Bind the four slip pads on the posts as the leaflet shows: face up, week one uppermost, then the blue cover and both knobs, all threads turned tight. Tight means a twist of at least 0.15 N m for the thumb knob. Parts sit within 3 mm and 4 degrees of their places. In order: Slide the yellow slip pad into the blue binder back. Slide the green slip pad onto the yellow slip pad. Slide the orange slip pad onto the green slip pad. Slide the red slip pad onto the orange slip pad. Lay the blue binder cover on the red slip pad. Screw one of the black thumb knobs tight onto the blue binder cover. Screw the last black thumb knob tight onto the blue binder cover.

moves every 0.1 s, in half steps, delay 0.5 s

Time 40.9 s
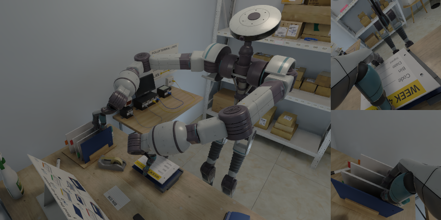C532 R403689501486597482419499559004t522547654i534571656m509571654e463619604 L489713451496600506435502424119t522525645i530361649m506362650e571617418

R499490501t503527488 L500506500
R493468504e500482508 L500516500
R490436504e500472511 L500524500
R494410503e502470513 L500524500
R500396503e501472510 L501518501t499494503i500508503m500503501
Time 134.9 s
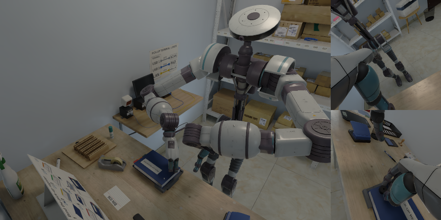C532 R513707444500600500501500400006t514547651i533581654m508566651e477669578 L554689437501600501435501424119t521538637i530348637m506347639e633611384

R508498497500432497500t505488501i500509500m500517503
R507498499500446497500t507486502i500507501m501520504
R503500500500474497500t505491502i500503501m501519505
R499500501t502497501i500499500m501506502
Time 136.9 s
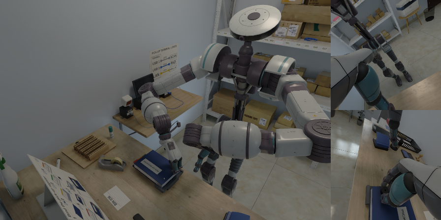C532 R514708444501600500528500404018t520539653i534578655m509576655e474665577 L554689437500600501435501424119t521538637i530348637m506347639e633611384

Rt511527490
hold
R501498499501510501500t512526491i497488496m500491496
R503498500501526501500
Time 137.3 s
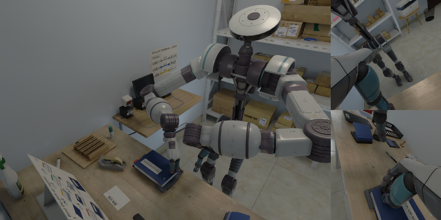C532 R514708444501600499500499400012t516542652i534576654m508573653e477670578 L554689437500600501435501424119t521538637i530348637m506347639e633611384

R506498500500538500500t512525492m500491496
R504498499500544500500t513524492i498488496
R503500500501536501500t514523492i498489496
Rt513523492
hold
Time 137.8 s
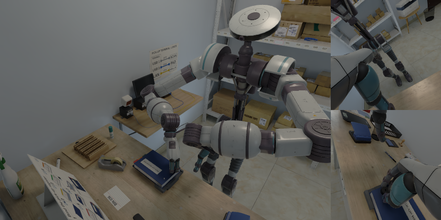C532 R514708444500600500495500400012t516541652i534576654m508572653e478671577 L554689437501600501435501424119t521538637i530348637m506347639e634611384

hold
R500500500500502500500t512524491m499487494e494496497
Re483478497
Re473460496
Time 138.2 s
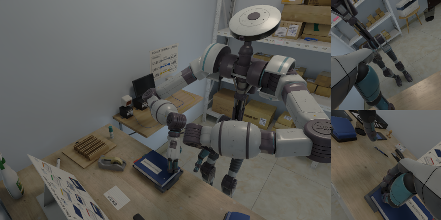C532 R515708444500600500470500405013t518542652i535575654m509575654e481676575 L554689437500600501435501424119t521538637i530348637m506347639e634611384

Rt513525491i497488496m500486494e469450495
Rt513527490e470450493
Re472450492
Re474450492
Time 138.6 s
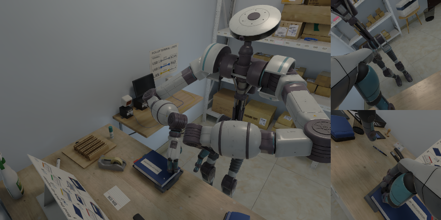C532 R515708444500600500470500405013t518542652i535575654m508575654e479674575 L554689437501600501435501424119t521538637i530348637m506347639e633611384

Re474450492
Rt514526491e476450490
Re477452489
Re483456489
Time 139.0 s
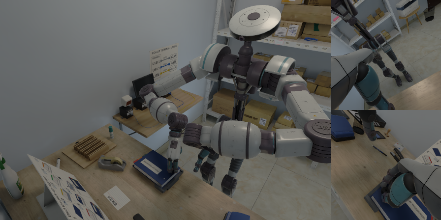C532 R515708444500600500470500405013t518542652i535575654m509575654e473663574 L554689437501600501435501424119t521538637i530348637m506347639e633611384

hold
Rt513525491
hold
hold
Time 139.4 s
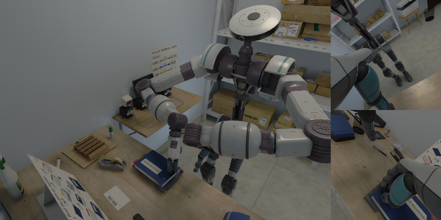C532 R515708444500600500470500404013t519542652i535575654m509575654e467652572 L554689437501600501435501424119t521538637i530348637m506347639e633611384

R500500500500500500500t512522492i497490496m499488495
R500500500500498500500t505510497i498496498m499495498
R500500500500496500500t499500500i500501500m501500500
R499498499500496500500t500499500m500501500
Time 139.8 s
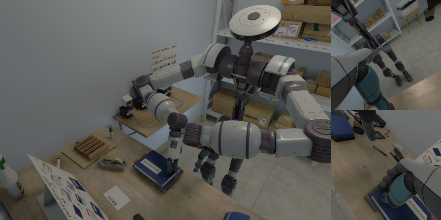C532 R515708444500600500470500404013t520541653i535575654m509575654e466649571 L554689437501600501435501424119t521538637i530348637m506347639e633611384

R499498499500498500500
R500496500t501500500i500501500m500501500
R500474500t501499500i500502500m500502500
R494448503t501495500i500506500m500506500e489470500
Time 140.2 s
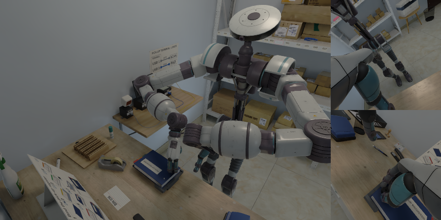C532 R515708444500600500473500404015t520540653i535576654m509576654e466649572 L554689437500600501435501424119t521538637i530348637m506347639e633611384

R473440513500502500500t501491500i499509500m500509500
R446450523500506500500i499507500
R421470535500508500500
R404488543500508500500
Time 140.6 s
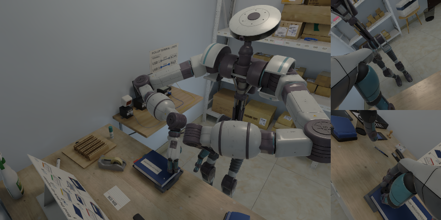C532 R515706444500600500474500403019t520539653i535578654m509578654e466648572 L554689437501600501435501424119t521538637i530348637m506347639e633611384

R399500546501510499500e499468575
R397500545501510499500e501466571
R399500543500510500500e505470566
R400502545500510500500e506476562
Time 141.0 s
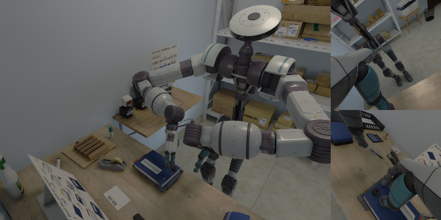C532 R507696447500600500472499404035t521530653i534586654m509586654e463640579 L554689437500600501435501424119t521538637i530348637m506347639e634611384

R400500545500510500500e506478557
R399500546500510500500e508478552
R397500545500510500500e509480548
R399498543499510501500e510480541
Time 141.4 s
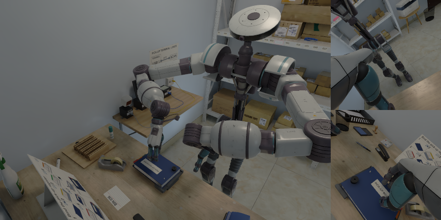C532 R485695456500600500465500406036t521530653i534586654m509586654e463633594 L554689437500600501435501424119t521538637i530348637m506347639e634611384

R400502545500510500500e507484535
R400500545500510500500e507486530 Le499494499
R400502545501510501500e506488525
R399496543500510503500e506486523
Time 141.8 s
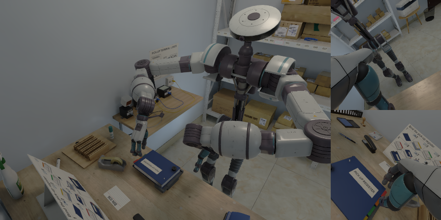C532 R464695466501600500458500409036t521530653i534586654m509587654e465629606 L554689437500600501435501424119t521538637i530348637m506347639e634611384

R400500545499510501500
R399500546500510500500
R399498543500510500500
R399500543500510503500
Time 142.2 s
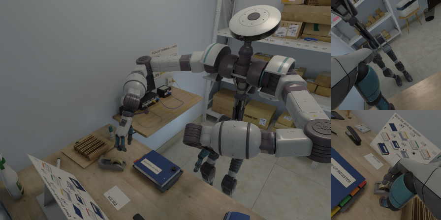C532 R442696475501600500452501412036t521530653i534586654m509587654e466625612 L554690437501600501435501424119t521538637i530348637m506347639e633610384

R400502545500510503500
R400500545500510500500e497494494
R399500543500510500500
R399498543500510503500
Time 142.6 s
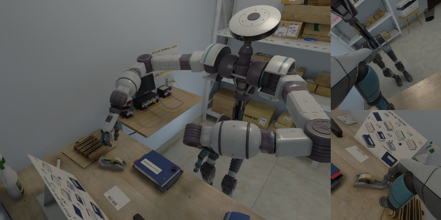C532 R417695485501600500445500417036t521530653i534586654m509587654e467624615 L554689437500600501435501424119t521538637i530348637m506347639e633610384

R401502543500510503500
R400502545501510501500
R401504543501510501500
R407510540500508503500e490506462
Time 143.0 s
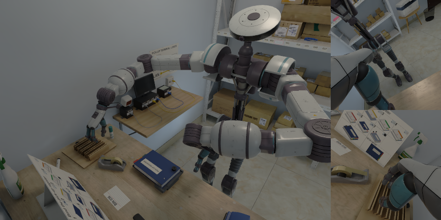C532 R398695493501600500440500420036t521530653i534586654m509587654e467624614 L554689437500600501435501424119t521538637i530348637m506347639e633610384

R430532532500506503500
R455550520500504503500
R480562509
R494554503501502501500
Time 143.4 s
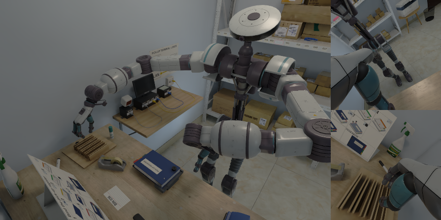C532 R374696503501600500434501425036t521530653i534586654m509587654e465626607 L554689437500600501435501424119t521538637i530348637m506347639e633610384

R501532499
hold
hold
hold
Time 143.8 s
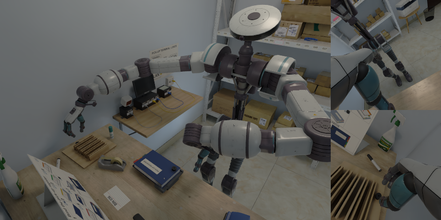C532 R362705508501600500431500427036t521530653i534586654m509587654e464630601 L554690437501600501435501424119t521538637i530348637m506347639e633610384

R491520494
R484538490
R489544489
R493534493t500502500i499499500m500498500
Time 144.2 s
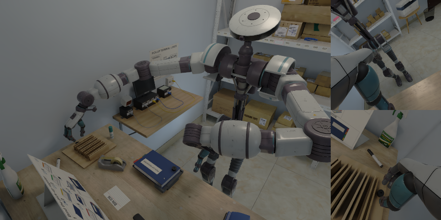C532 R362709508500600500431500428036t521530653i534586654m509587654e464631600 L554689437500600501435501424119t521538637i530348637m506347639e633610384

R497528497t500501500i499500500m500499500
R501524501t500507499i499498500m500497499
R501514501t500501500i500500501m500499500
Ri501500500
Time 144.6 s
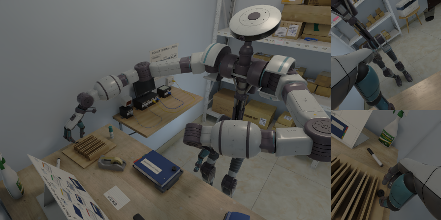C532 R360715507501600500431501428036t521530653i534586654m509587654e464635595 L554689437501600501435501424119t521538637i530348637m506347639e633610384

Rt501507499i500496499m500496499
R500502500t500499500i500498499m500499500
Rt500503500i500497500m500499500
Rt499496501i500501501m500502501
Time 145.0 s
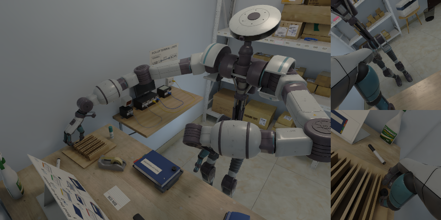C532 R360720506500600500431500428030t521534653i533585655m509584654e464637593 L554689437500600501435501424119t521538637i530348637m506347639e633610384

hold
Rt500501500i500499500m500497500
R499500499t500505500i500495500m500495500
Ri500495500m500495500
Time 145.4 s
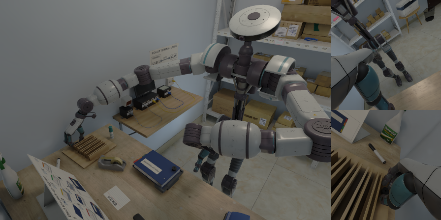C532 R360720506500600500431500428027t522535653i534583654m509582654e464637593 L554689437501600501435501424119t521538637i530348637m506347639e633610384

Rt500504500i500495500m500495500
Rt500504500i500494500m500495500
Rt500499500i500494500m500495500
Rt500505499i500498499m500498499
Rt502517495i499494497m500494497
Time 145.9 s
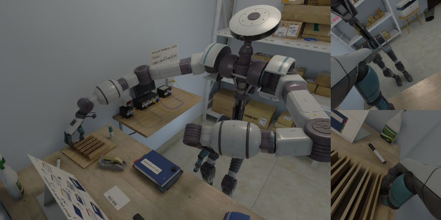C532 R360720506500600500431500428023t521537653i534580655m509580654e464637592 L554689437500600501435501424119t521538637i530348637m506347639e633610384

Rt503529490i498490496m499490495
Rt503529489i498487495m499488494
Ri497485495m499486494
hold
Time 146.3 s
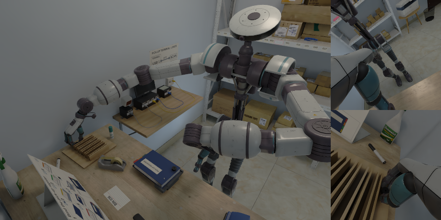C532 R360720506500600500431500428018t521537654i534575655m509575655e464637592 L554689437500600501435501424119t521538637i530348637m506347639e633610384

R500486500e497486509
R500464500e496476516
R500434500e496468521
R500408500e499462524
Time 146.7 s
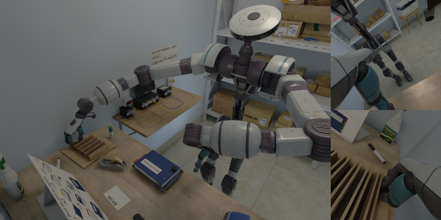C532 R360720506500600500431500428013t522542652i534576654m509575654e464637592 L554689437500600501435501424119t521538637i530348637m506347639e633610384

R517406491500494500500e499462527
R542422474500484500500e502470530
R568452457500472500500e503482525
R582476446499466499500
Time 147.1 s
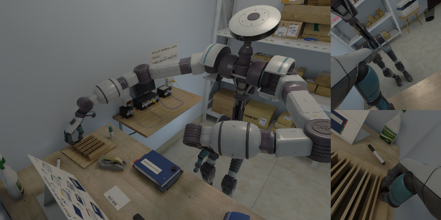C532 R360713506500600500431500428013t522542652i534576654m509575654e463633595 L554689437501600501435501424119t521538637i530348637m506347639e633610384

R591494441500462497500
R594504441500460497500
R594502438500460497500
R594500438500460497500e499504493
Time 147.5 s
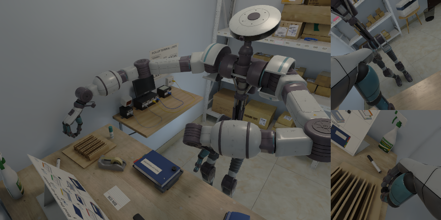C532 R366697503499600500437499423013t522542652i534576654m509575654e464627602 L554689437501600501435501424119t521538637i530348637m506347639e633610384

R594500438500460497500e497502489
R596502440500460497500e497508483
R594502438499460499500e497512477
R594502438499462499500e497512472
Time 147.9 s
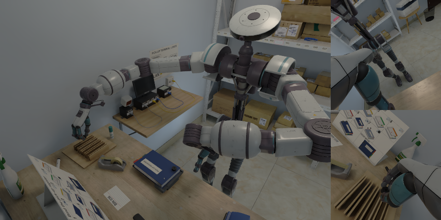C532 R385696491499600500461500408013t522542652i534576654m509575654e464628603 L554689437501600501435501424119t521538637i530348637m506347639e633610384

R596502440500460497500e494514466
R593500440500460497500e495514462
R593502440500460497500e495516456
R593498437500462497500e495514453
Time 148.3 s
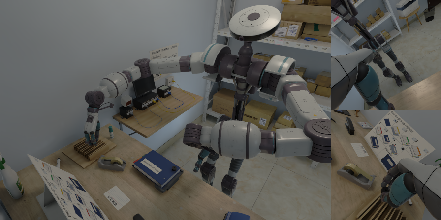C532 R406695478499600500489500401013t522542652i534576654m509575654e464629600 L554689437500600501435501424119t521538637i530348637m506347639e633610384

R596502440501462499500e495516448
R596502440501462499500e497516443
R591496438499460499500e498512439
R593500440499460499500e499514435
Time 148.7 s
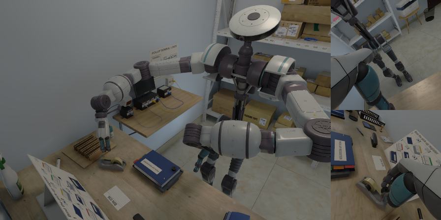C532 R426696466499600500518500402013t522542652i534576654m509575654e463632593 L554689437501600501435501424119t521538637i530348637m506347639e633610384

R594504441501462499500e501516431
R593500440501462499500e502514426
R593500440501462499500e505514421
R593500440500462500500e508514418
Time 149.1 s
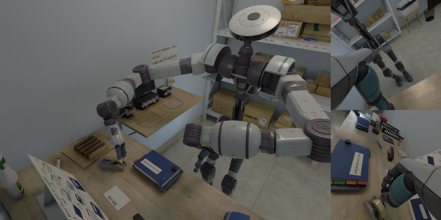C532 R449695452499600500548500412013t522542652i534576654m509575654e462635581 L554689437500600501435501424119t521538637i530348637m506347639e633610384

R593498440500462500500e512510416
R594498441501462499500e516508412
R593502443501462499500t501527490e519510409
R590508443501462499500e523512411
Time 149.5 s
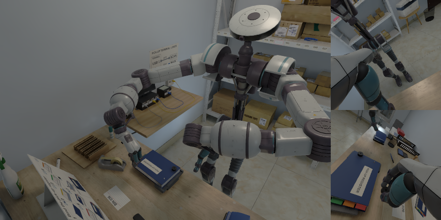C532 R469696439499600500571500430013t522542652i534576654m509575654e463638566 L554689437501600501435501424119t521538637i530348637m506347639e633610384

R570518454500470500500e523514428
R541532473500484500500e518516459
R514536491499494499500e511516486
R503522500
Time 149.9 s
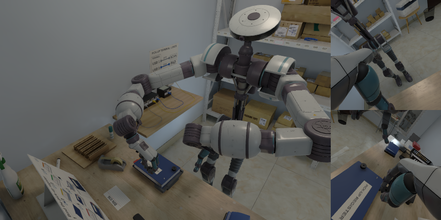C532 R487695429499600500586500449013t522542652i534576654m509575654e466640547 L554689437500600501435501424119t521538637i530348637m506347639e633610384

R499502501
hold
hold
hold
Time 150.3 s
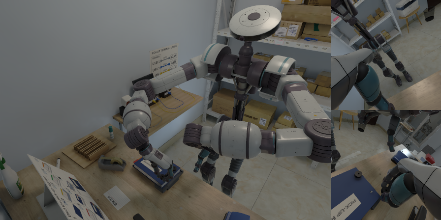C532 R500701420500600500594501466013t521542652i534576654m509575654e470643536 L554689437500600501435501424119t521538637i530348637m506347639e633610384

R502508516
R503516534
R503518542
R502514535
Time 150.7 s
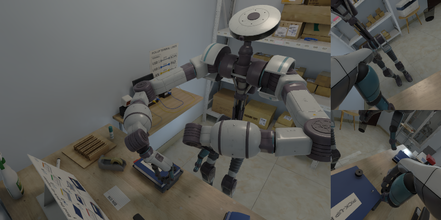C532 R500702421500600500594500466013t521542652i534576654m509575654e470644537 L554689437501600501435501424119t521538637i530348637m506347639e633610384

R503512520
R504510504501500499500
R503508494
R503508494
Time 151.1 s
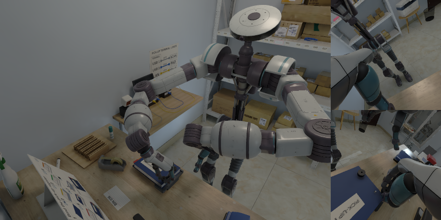C532 R500705425500600500594500466013t521542652i534576654m509575654e469645542 L554689437500600501435501424119t521538637i530348637m506347639e633610384

R504508496t503527490
R504508496500506500500
R503510497501536501500
R501512499501568501500e485498564
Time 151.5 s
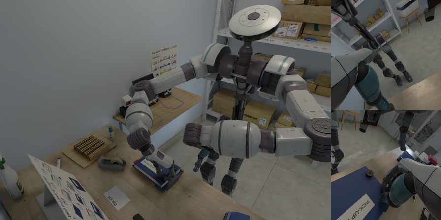C532 R501707428500600500594500466013t521542652i534575654m509575654e469646544 L554689437500600501435501424119t521538637i530348637m506347639e633610384

R501512501499580501500e482494572
R501512501499578501500
R503512500499574499500
R506512500499568499500
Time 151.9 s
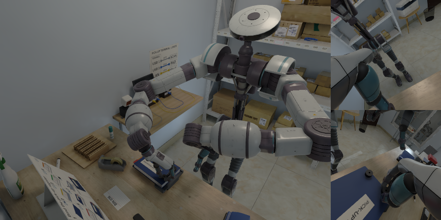C532 R501707428500600500590500456013t521540653i533574654m509573653e469647547 L554689437501600501435501424119t521538637i530348637m506347639e633610384

R507512499499556501500
R506512497499530501500
hold
R504512499t506529489i498488496m500489495
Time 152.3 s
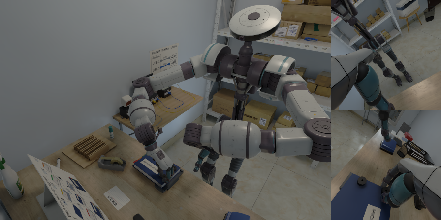C532 R501707429500600501552501415013t521540653i533574654m509573653e466645559 L554689437500600501435501424119t521538637i530348637m506347639e633610384

hold
R506510491t503518495i499493498m500493497
R507504476t500503500i500499500m499499500
R515500467t500501500i500501500m499501500
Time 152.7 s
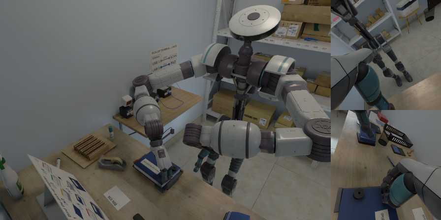C532 R502707429500600500529500404013t519540653i533573654m509573653e465645563 L554689438501600501435501424119t521538637i530348637m506347639e633610384

R531500480t500502499i500502500
R538502507t501507498i500503500m500503500
R526502542t503510498i500503500e495494540
R493498555t502505498i500505500m500505500
